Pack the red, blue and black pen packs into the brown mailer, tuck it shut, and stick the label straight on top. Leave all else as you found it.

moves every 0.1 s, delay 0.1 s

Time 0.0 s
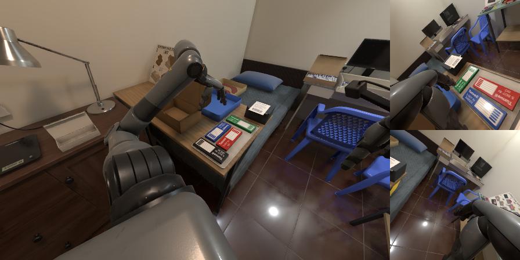C542 R594561295500600500588500547096t517487622i529606624m506607625r482607621e600528199 L516574369500600499412499452096t517513622i529394623m506393625r482393621e432583330 E561542

hold
R500498500 L500497500
R500492500e500492500 L500492500e500492500
R500484500e500483500 L500485500e500484499
R499477499e500478500 L500478499e500478500
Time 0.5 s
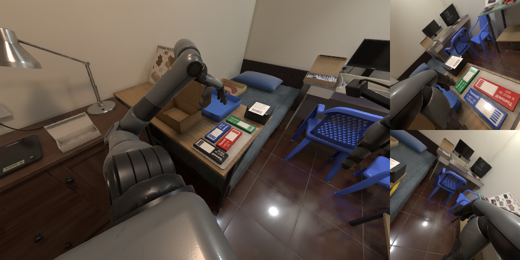C542 R594561295500600500588500547096t517487622i529606624m506607625r482607621e599528199 L516574369500600499412499452096t517513622i529394623m506393625r482393621e432583330 E561542

R499474499e499477500 L500473499e501476502
R500474500e499477500 L500474500e501477502
R501479500e500479500 L500479500e500479500
R500480500e500480500 L500480500e500480500
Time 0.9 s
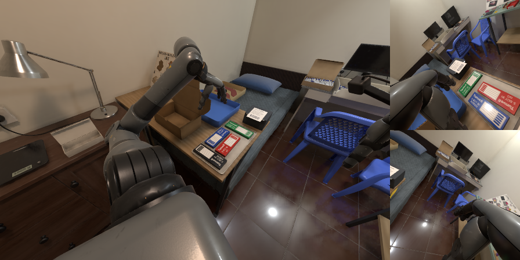C542 R594560295500600500588500547096t517487622i529606624m506607625r482607621e599527200 L516572369500600499412499452096t517513622i529394623m506393625r482393621e433583331 E561542

R500480500e500480500 L500480500e500480500
R500480500e500480500 L500480500e500480500
R500481500e500481500 L500480500e500481499
R500482499e501481500 L500482500e499481498
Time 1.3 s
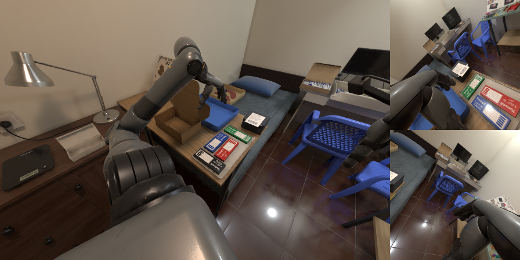C542 R594560295500600500588500547096t517487622i529606624m506607625r482607621e599527200 L516573370500600499412499452096t517513622i529394623m506393625r482393621e433583331 E561542

R500487499e501483499 L500487499e498484497
hold
R500499500 L500499500
hold
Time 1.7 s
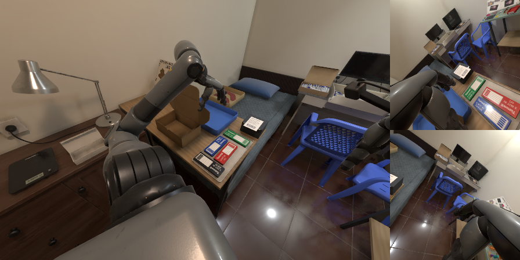C542 R594562295500600500588500547096t517487622i529606624m506607625r482607621e600528199 L516574369500600499412499452096t517513622i529394623m506393625r482393621e432584331 E561542

hold
hold
hold
R499500500501500501500
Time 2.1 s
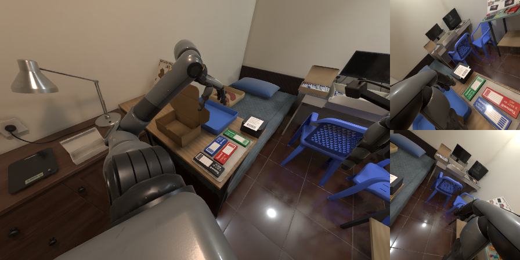C542 R594561295500600500588500547096t517487622i529606623m506607625r482607621e600528199 L516574369500600499412499452096t517513622i529394623m506393625r482393621e432583331 E561542

R496502503502499503500
R492505506503498507500
R487506509505497511500
R483507512507497514500e503510499
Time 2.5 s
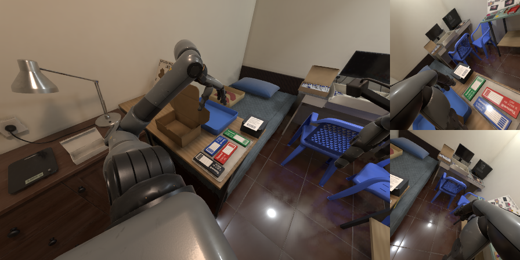C542 R590563298490599505587506550096t517487622i529606623m506607625r482607621e601531199 L516574369500600499412499452096t517513622i529394623m506393625r482393621e432583330 E561542

R479506514509497518500e503510499
R475504516511497522500e505518497
R472500518514498526500e505522498
R471494520516499530500e505526497
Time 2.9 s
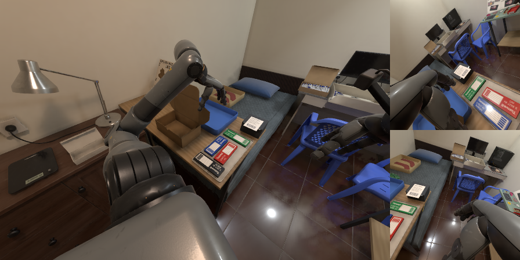C542 R579565306459589519579524556096t517487622i529606623m506607625r482607621e602538199 L516574369500600499412499452096t517513622i529394623m506393625r482393621e432583330 E561542

R472485521517501534500e504527497
R477477520519504538500e504531494
R486468520520506542500e503533492
R500459518521509546500e502535491
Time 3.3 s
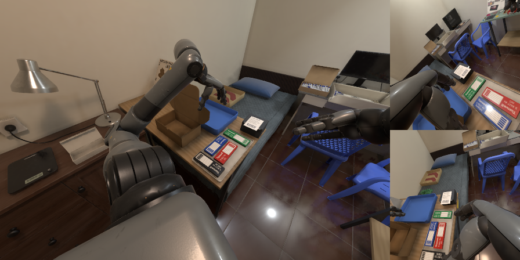C542 R568556314426555539565544562096t517487622i529606623m506607625r482607621e604547198 L516574369500600499412499452096t517513622i529394623m506393625r482393621e432583331 E561542

R518454515522513549500e500539490 Le500500500
R538452511521517552500e498540488
R552453503520518554500e496537487
R553459492517516553500e495534486
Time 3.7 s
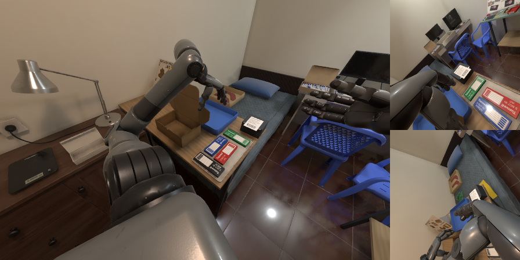C542 R581530321428469562533563570096t517487622i529606623m506607625r482607621e603566192 L516574369500600499412499452096t517513622i529394623m506393625r482393621e432583330 E561542

R546465484513512550500e496524483
R539474480510508546500e497517481
R540485480507508546500e497514481
R545499482503508547500e496514481
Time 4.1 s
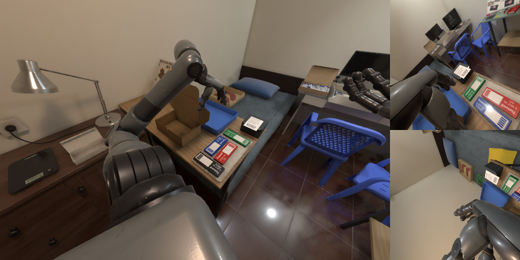C542 R602517313478424562498564577096t517487622i529606623m506607625r482607621e602573185 L516574369500600499412499452096t517513622i529394623m506393625r482393621e432583331 E561542

R546514484499508548500
R544530485496509548500
R538544487493509547500e494513482
R530556488490508547500e494511482
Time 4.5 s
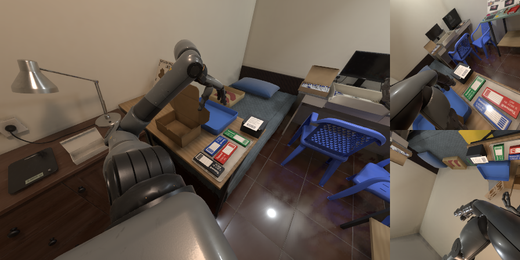C542 R623529307539434564465553577096t517487622i529606623m506607625r482607621e600578176 L516574369500600499412499452096t517513622i529394623m506393625r482393621e432583331 E561542

R522562488487506547500e494509484
R520557487488506548500e495508489
R518545486491507549500e497505495
R515535486494508549500e499503499
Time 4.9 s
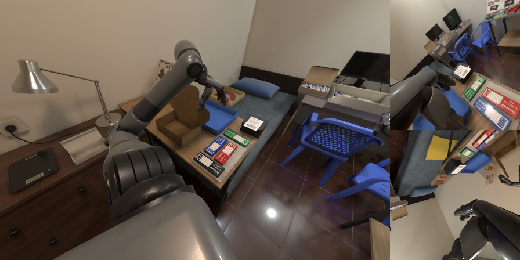C542 R633553302573481566442535574096t517487622i529606623m506607625r482607621e598581172 L516574369500600499412499452096t517513622i529394623m506393625r482393621e432583331 E561542

R512533482493509550500e499503499
R513535473491512550500e498503497
R516536462489516547500e497502493
R516534456488519543500e497502491
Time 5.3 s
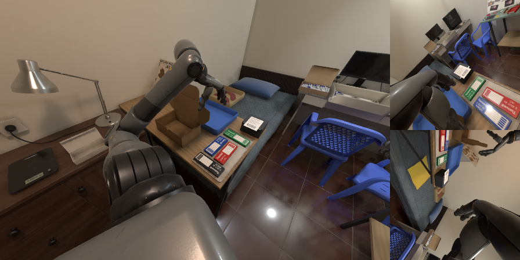C542 R640573289571552548446495584096t517487622i529606623m506607625r482607621e597584169 L516574369500600499412499452096t517513622i529394623m506393625r482393621e432583330 E561542

R510528455488518538500e497503492
R504523457488517535500e498501492
R499519460489515531500e498500492
R496514463490513527500e498500493
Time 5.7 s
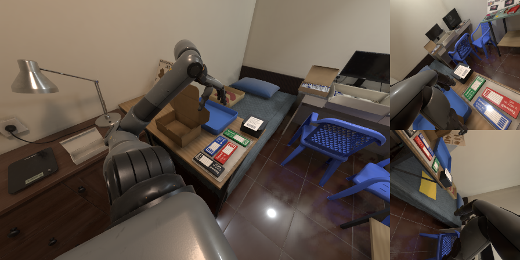C542 R641585269541589522475488596096t517487622i529606623m506607625r482607621e595584165 L516574369500600499412499452096t517513622i529394623m506393625r482393621e432583330 E561542

R494510467491512524500e498500495
R494508471491510521500e498501496
R494506475492508517500e499500496
R494503480494507514500e499499496
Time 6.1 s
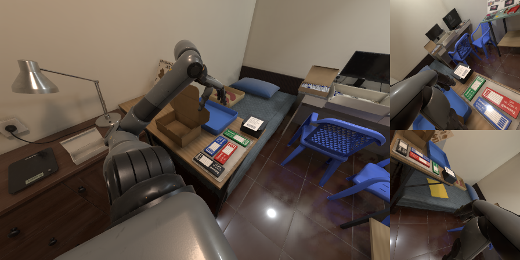C542 R637589256512599506492495600096t517487622i529606623m506607625r482607621e594585163 L516574369500600499412499452096t517513622i529394623m506393625r482393621e432583331 E561542

R495501484495505511500e499499497
R497501488496503507500e500500499
R498501493498502504500
R499500498499501502500
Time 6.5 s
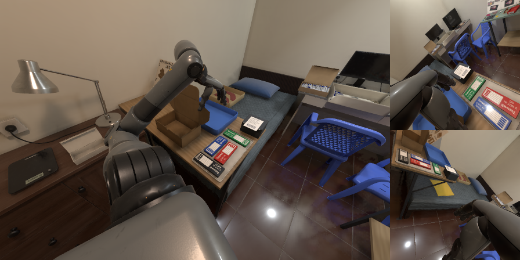C542 R635590250500600500499500600096t517487622i529606623m506607625r482607621e594585162 L516574369500600499412499452096t517513622i529394623m506393625r482393621e432583331 E561542

hold
hold
hold
B499500499
B497500494
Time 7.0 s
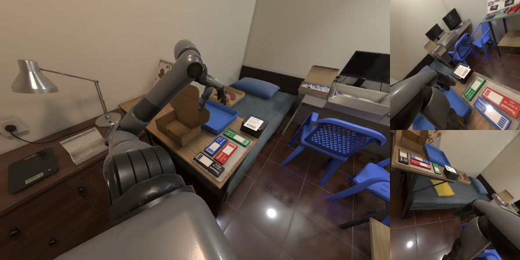C542 R634590250500600500499500600096t517487622i529606623m506607625r482607621e594585162 L516574369500600499412499452096t517513622i529394623m506393625r482393621e432583330 E561542

B493500487
B488500478
R500499497 B484500470
L499499498 B480501462
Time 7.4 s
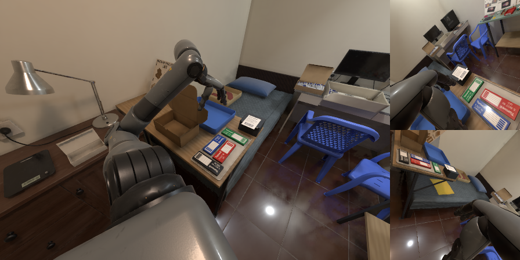C542 R634590250500600500499500600096t517487622i529606623m506607625r482607621e592585159 L516574369500600499412499452096t517513622i529394623m506393625r482393621e432583330 E561542

L500499499 B476501455
B472501449
B469502444
R498499499 L499500499 B465502438
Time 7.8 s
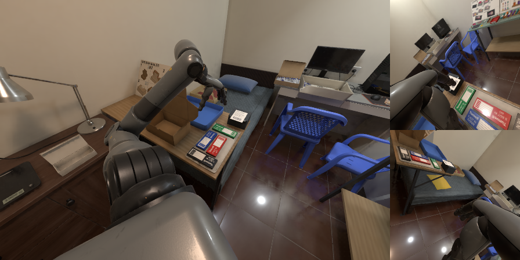C542 R635590250500600500499500600096t517487622i529606623m506607625r482607621e590585158 L516574369500600499412499452096t517513622i529394623m506393625r482393621e433583331 E561542

B463502434
L500499499 B460503430
B458503425
R500500499500501500500 B456503422
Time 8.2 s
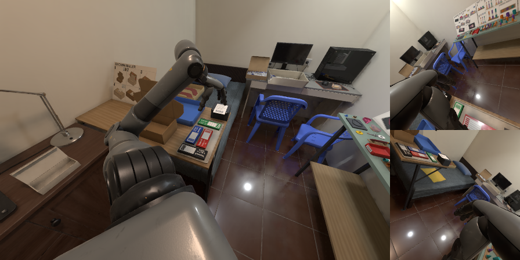C542 R634590249500600500499500600096t517487622i529606623m506607625r482607621e590585157 L517574369500600499412499452096t517513622i529394623m506393625r482393621e433583331 E561542

B456503421
L499500500 B455504418
B454504418
B454504418
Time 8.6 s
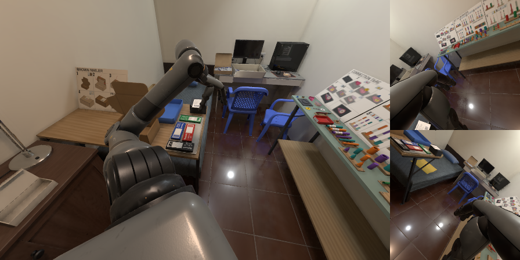C542 R635590249500600500500500600096t517487622i529606623m506607625r482607621e589585156 L517574369500600499412499452096t517513622i529394623m506393625r482393621e433583331 E561542

B455504421
B455504421
B456504424
B458503427
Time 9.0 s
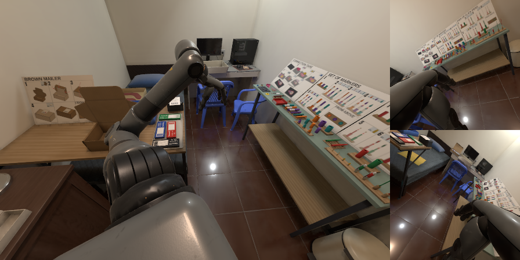C542 R635590249500600500500500600096t517487622i529606623m506607625r482607621e590585157 L517574369500600499412499452096t517513622i529394623m506393625r482393621e433583331 E561542

B460503430
B462503433
B465503437
R500500501 L499500500 B468502445
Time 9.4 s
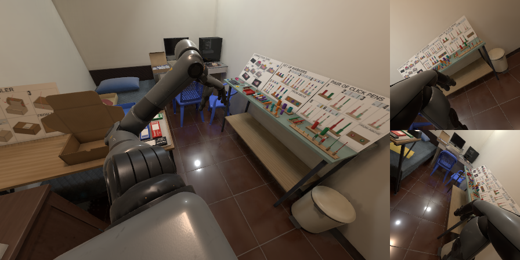C542 R635590249500600500500500600096t517487622i529606623m506607625r482607621e591585158 L517574369500600499412499452096t517513622i529394623m506393625r482393621e433583331 E561542

R500500502 B471502451
B475502457
B479502463
B483501471
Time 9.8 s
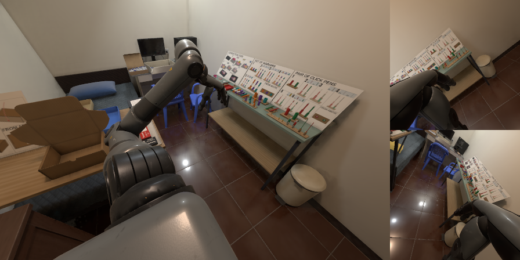C542 R635590250500600500500500600096t517487622i529606623m506607625r482607621e592585160 L517574369500600499412499452096t517513622i529394623m506393625r482393621e433583331 E561542

L500500501 B488501478
B492501484
R500500503500499500500 L499501502 B496501491
L500501501 B499501498
